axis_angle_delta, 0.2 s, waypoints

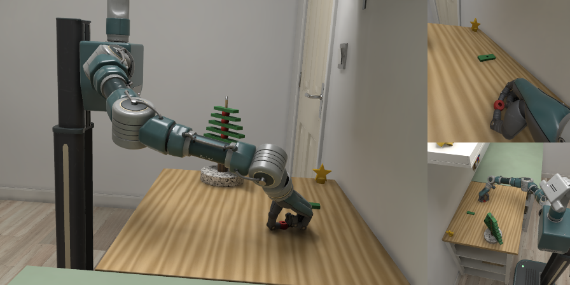R 575 -429 -4, -14 23 -96, 87 49 -1, 8, tips 18 30 106, 18 62 108, 7 44 71, -10 40 63, -21 39 57. Base. Camera 439 -1417 409, -4 98 -21, 100 5 5

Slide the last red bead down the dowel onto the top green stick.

position: 0.0 0.2 1.7; rotation: -0.15 0.22 0.96 0.2; gripper: 0.5; thumb: 0.0 0.1 -0.1; index: 0.0 -0.4 -0.1; middle: 0.0 0.0 -0.2; ring: 0.0 0.0 -0.2; little: 0.1 0.1 -0.1
base: 0.0 0.0 0.0
